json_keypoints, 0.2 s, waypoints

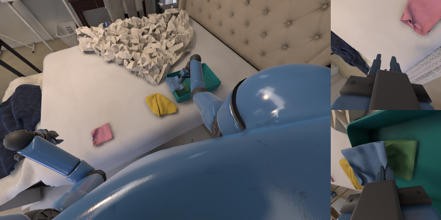R 615 -438 95, 12 35 -93, -3 -93 -36, 7. L 500 448 180, 34 15 -93, -88 -31 -37, 28. Base. Camera 88 -29 809, 42 -22 -88, -45 -89 0
{"right": {"points": [600.8, -480.0, 205.9, 615.5, -425.0, 99.4, 614.8, -450.0, 89.8]}, "left": {"points": [458.8, 429.9, 291.9, 478.3, 440.9, 171.5, 520.8, 455.7, 189.5]}, "base": [0.0, 0.0, 0.000]}

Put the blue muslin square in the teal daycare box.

{"right": {"points": [600.7, -488.5, 194.3, 614.9, -436.9, 86.1, 614.1, -461.3, 77.4]}, "base": [0.0, -0.1, 0.000]}
